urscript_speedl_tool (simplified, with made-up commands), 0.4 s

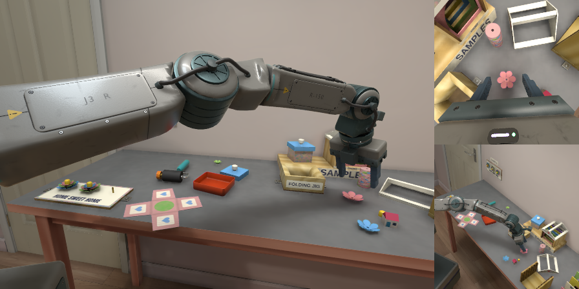R 383 227 530, 36 90 24, 55 0 -83, 69. Base. Camera 294, 1 26 96, 100 -2 0

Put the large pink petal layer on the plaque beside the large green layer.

speedl(in_tool([-0.023, 0.003, 0.053, 0.00, 0.00, 0.00]), a=5)
rq_move(96)
set_base([0.000, 0.000, 0.000])
